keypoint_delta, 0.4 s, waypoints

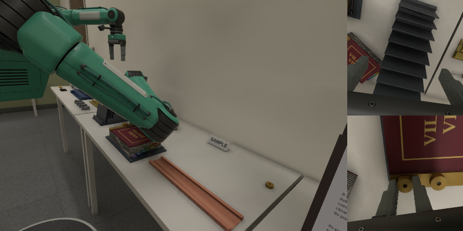R -177 320 861, 0 100 0, -69 0 -72, 23. L -311 32 1065, 0 100 0, -71 0 71, 110. Base. Camera 395, 2 31 95, 100 -6 0

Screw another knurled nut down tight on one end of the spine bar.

R501500500510500510489500489 L500500500500500500500500500 B500500500
